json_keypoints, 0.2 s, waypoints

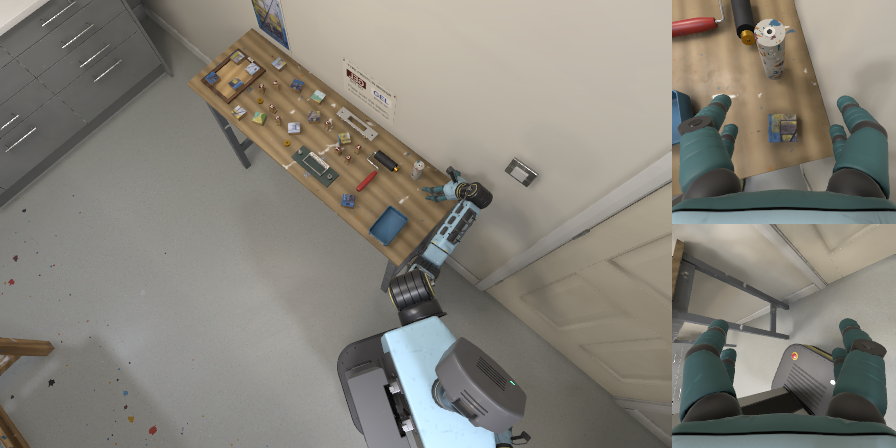R 301 -174 692, 33 77 -54, 36 -63 -69, 112, tips 19 -66 131, 19 66 131, -19 66 131, -19 -66 131. L 379 609 912, -16 61 -78, 97 26 1, 110, tips 19 63 131, 19 -63 131, -19 -63 131, -19 63 131. Base. Camera -111 115 2324, 5 32 -95, 95 -31 -5
{"right": {"points": [261.0, -267.0, 756.1, 277.2, -132.5, 736.8, 324.5, -215.6, 646.3], "thumb": [18.6, -65.9, 131.1], "index": [18.6, 65.8, 131.2], "middle": [-18.6, 65.8, 131.2], "ring": [-18.6, -65.8, 131.2]}, "left": {"points": [398.1, 535.3, 1005.3, 441.9, 625.5, 912.7, 316.4, 591.6, 911.6], "thumb": [18.6, 63.3, 130.8], "index": [18.6, -62.9, 131.0], "middle": [-18.6, -63.1, 130.8], "ring": [-18.6, 63.3, 131.1]}, "base": [0.0, 0.0, 0.000]}

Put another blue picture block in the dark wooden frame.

{"right": {"points": [260.9, -267.3, 756.0, 277.2, -132.8, 736.8, 324.5, -215.9, 646.3], "thumb": [18.6, -65.8, 131.2], "index": [18.6, 65.7, 131.2], "middle": [-18.6, 65.7, 131.2], "ring": [-18.6, -65.7, 131.2]}, "left": {"points": [396.8, 529.7, 1004.0, 440.0, 620.2, 911.5, 314.5, 585.4, 910.4], "thumb": [18.6, 63.9, 131.0], "index": [18.6, -63.7, 130.8], "middle": [-18.6, -63.6, 130.5], "ring": [-18.6, 63.6, 130.5]}, "base": [0.0, -0.1, 0.000]}
